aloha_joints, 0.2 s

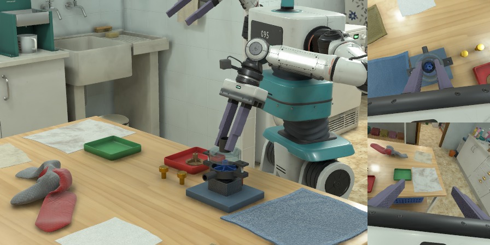R joints 99 124 -37 144 -63 74 19, 300 -361 394, 84 7 -54, 14 -98 10, 128. L joints 76 76 -68 125 -110 86 60, 460 356 152, 41 10 -91, 23 -97 0, 31. Torso joints 391. Base. Camera 1131 1721 668, -36 -89 -29, -93 38 -1
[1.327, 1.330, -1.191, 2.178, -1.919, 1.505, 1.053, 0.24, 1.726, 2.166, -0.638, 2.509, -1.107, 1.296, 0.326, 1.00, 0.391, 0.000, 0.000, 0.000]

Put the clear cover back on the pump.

[1.297, 1.336, -1.206, 2.183, -1.949, 1.472, 1.062, 0.16, 1.726, 2.167, -0.638, 2.509, -1.107, 1.296, 0.325, 1.00, 0.391, 0.000, 0.000, 0.000]
